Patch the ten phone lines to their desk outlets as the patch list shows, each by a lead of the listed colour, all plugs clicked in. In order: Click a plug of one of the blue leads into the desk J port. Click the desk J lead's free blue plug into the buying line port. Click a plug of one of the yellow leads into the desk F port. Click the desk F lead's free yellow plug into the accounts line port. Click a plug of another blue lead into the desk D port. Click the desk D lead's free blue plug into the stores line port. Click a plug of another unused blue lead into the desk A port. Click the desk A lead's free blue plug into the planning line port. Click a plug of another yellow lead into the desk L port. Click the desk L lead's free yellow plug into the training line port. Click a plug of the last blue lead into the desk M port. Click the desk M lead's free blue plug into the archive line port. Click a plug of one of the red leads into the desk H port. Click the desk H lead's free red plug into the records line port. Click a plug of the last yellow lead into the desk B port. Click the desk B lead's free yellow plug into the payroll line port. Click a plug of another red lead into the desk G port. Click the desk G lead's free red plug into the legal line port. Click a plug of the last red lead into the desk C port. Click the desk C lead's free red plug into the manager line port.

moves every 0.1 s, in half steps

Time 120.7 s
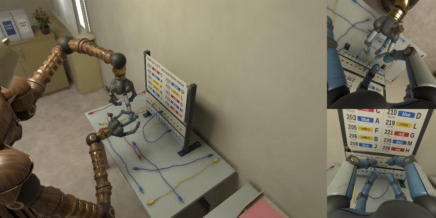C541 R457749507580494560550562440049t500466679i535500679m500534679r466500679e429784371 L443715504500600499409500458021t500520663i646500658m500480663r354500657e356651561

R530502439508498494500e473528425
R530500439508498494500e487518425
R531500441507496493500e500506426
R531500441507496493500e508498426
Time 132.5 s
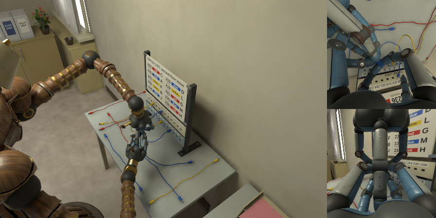C541 R468759486521470593574567505003t500488677i511499677m501511678r488500678e459755319 L470757494506596526403500523009t500514662i616500677m499485662r384500677e392666546

Rt500507496i489501494m499488493r512500493 L497500500462500507500
Rt500508496i488501493m499487492r513500492 L496500501455500508500t500494496i499500500m501511493
Rt500508495i487501492m500486491r515500491 L499498501459500507500t500498499m501504498
Rt500509495i486500491m500485491r516500491 L499498501469500506500t500501500i501500500m501500500
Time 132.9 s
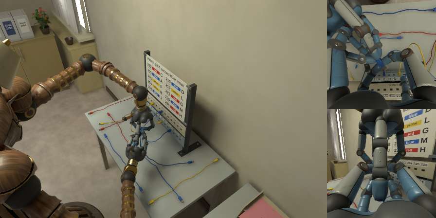C541 R468759486521470593574567505003t500489677i511500677m500511678r488500678e459755319 L470757493499600497403500523010t500515662i615500677m499485662r384500677e384676553

Rt500510494i484500490m500483490r517500490 L499498499482500504500t500501500i501500500m500499500
Rm500483489r518500489 L497496497t500502499m500498499
Rt500508495i487500492m500486491r514500491 L499486499497500500500t500502499m500498499e501492499
R499498496 L499470501t500503499m500497499e503486497
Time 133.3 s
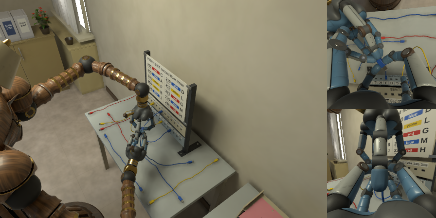C541 R468758486521470593574567505002t500489677i511499677m500511678r488500678e459755319 L470757493497599488403500523014t500517662i617500677m499483662r384500677e382679555

R501496490501500499500 L499444504t500502500i502500499r498500499e500474497
R506494480 L494422506501504499500t500502501i515500492m501499501r485500492e499464496
R514488463504502499500 L477412511504520499500i517500490m501499501r483500491e483458503
R520484446507504499500e504476465 L458414517506540497500t500501501i516500490m501499501r483500490e472460508
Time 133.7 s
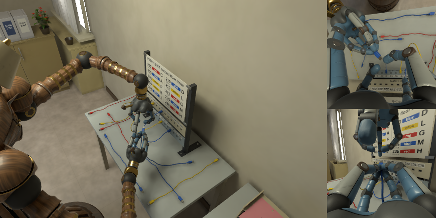C541 R470758483521469593574567506002t500489677i511499677m500511678r488500678e459753316 L469743494498599488404501526019t500519662i625500672m499481662r376500673e379671555

R527478428508504500500e503466449 L443422520506554497500i515500489r484500489e462466513
R535476414510504499500t500510495i485501491m500484490r517500490e499460436 L435434523507562496500i512500491r488500490e456474516
R540472404510504499500t500511493i483501489m500482488r519500488e494456432 L432440520507564496500i508500493r492500493e455480517
R542470401510506499500t500513493i481501488m500480487r521500487e492454432 L434442521506562497500e453482516
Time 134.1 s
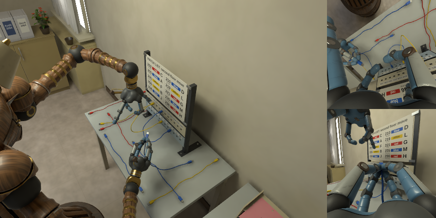C541 R478752463524462589575566507002t500489677i511500677m500511678r488500678e458745301 L455726500499600495427502568020t500520662i644500659m500480662r357500660e368664560

R544472400511506500500e490454434 L441448520507556499500r497500498
R541472400510506501500e486454435 L451456516507548499500
R542470398510506501500t500512492i480500487m499479486e482454436 L465468510504534499500
R542470398510506501500e477454441 L477480506503520500500i501500500
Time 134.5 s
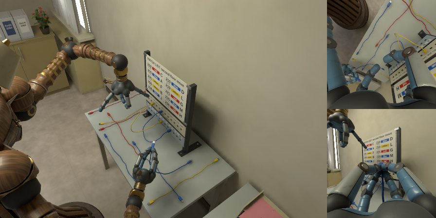C541 R487746441529457585575566508002t500489678i511500678m500511678r489500678e454734286 L444716504501600500456500590020t500520662i645500658m500480662r354500657e359661563

R542470401510506501500e475456443 L489492503
R542472401508506500500e475456446 L496498501
R544472400508506500500e473460450 L497500500499500501500
R542470398511506500500e470462453
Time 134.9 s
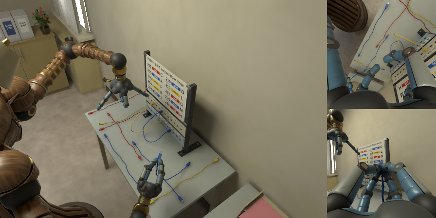C541 R495741421532453582575566509002t500489677i511500678m500511678r489500678e447724273 L443715504500600500459500591020t500520662i646500657m500480662r354500657e358660563

R541470400511508500500e470466459
R538472408508508500500e473468465
R527480448504510501500e475492475
R510490499497514506500e483514492
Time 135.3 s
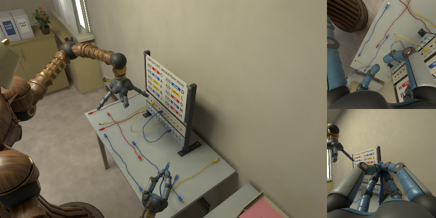C541 R504734400538448577575566508002t500489677i511500678m500511678r489500678e440717264 L443715504500600500459500591020t500520662i646500657m500480662r354500657e358660563

R486504559490516510500e496542513
R469514605484514510500t500511493i482500489m500481488r519500488e507568533
R460520624482514510500t500513492i480500487m500479486r521500486e511592551
R458520627482514510500e514598565
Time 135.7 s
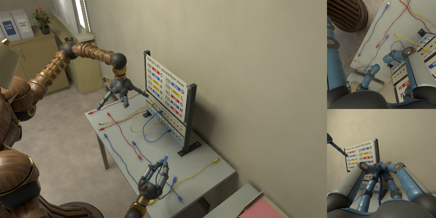C541 R501737419550459576570571493002t500489677i511500678m501511678r489500678e441730270 L443715504500600500459500591020t500520662i646500657m500480662r354500657e358661563

R456520626482514510500e524590581
R456520626482514510500e538578598
R455522627484512510500e549564615
R456524629484512510500e554554630
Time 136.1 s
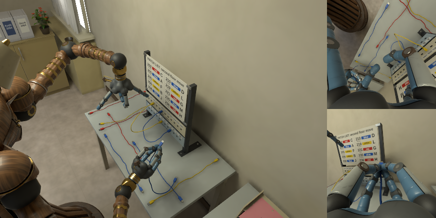C541 R494742443559470575564574479002t500489677i511500678m501511678r489500678e448748291 L443715504500600500459500591020t500520662i646500657m500480662r354500657e358660563

R459522626483514508500e549550640
R460522622484514507500e538548646
R460522616486512506500e524546646
R460520610486512506500e511542644
